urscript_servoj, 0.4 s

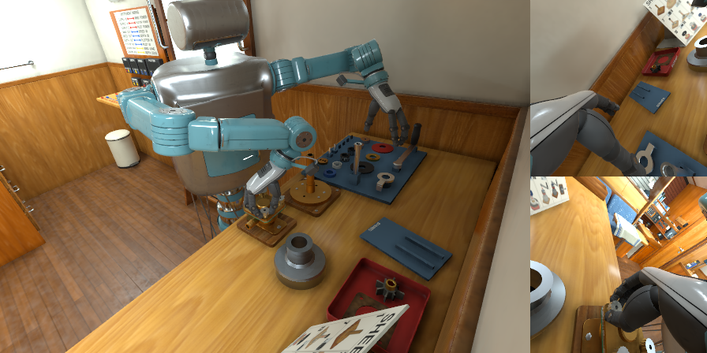R joints 101 -5 -102 75 -82 115 3, 440 -26 937, 0 0 -100, -23 -97 0, 16, tips 17 31 124, 24 61 125, 6 62 125. L joints 122 86 -99 128 75 -73 45, 445 357 1051, 0 0 -100, -100 0 0, 96, tips 15 12 123, 24 -106 124, 6 -106 125. Torso joints 277. Base. Camera 958 -231 1397, -78 33 -54, 44 89 -9
servoj([1.7698, -0.0884, -1.7821, 1.3168, -1.4303, 2.0157, 0.0574]) # right
rq_move(214) # right
set_thumb([0.017, 0.031, 0.124]) # right
set_index([0.024, 0.061, 0.125]) # right
set_middle([0.006, 0.062, 0.125]) # right
servoj([2.1359, 1.4971, -1.7277, 2.2382, 1.3136, -1.2775, 0.7776]) # left
rq_move(0) # left
set_thumb([0.015, 0.012, 0.123]) # left
set_index([0.024, -0.106, 0.124]) # left
set_middle([0.006, -0.106, 0.125]) # left
set_torso([0.277])
set_base([0.000, 0.000, 0.0000])

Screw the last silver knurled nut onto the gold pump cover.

servoj([1.7141, -0.0296, -1.7210, 1.0836, -1.1059, 1.9369, 0.7069]) # right
rq_move(254) # right
set_thumb([0.017, 0.061, 0.111]) # right
set_index([0.022, 0.047, 0.119]) # right
set_middle([0.005, 0.048, 0.118]) # right
servoj([2.1367, 1.5002, -1.7268, 2.2412, 1.3147, -1.2783, 0.7774]) # left
set_index([0.024, -0.105, 0.124]) # left
set_base([0.000, 0.000, 0.0001])
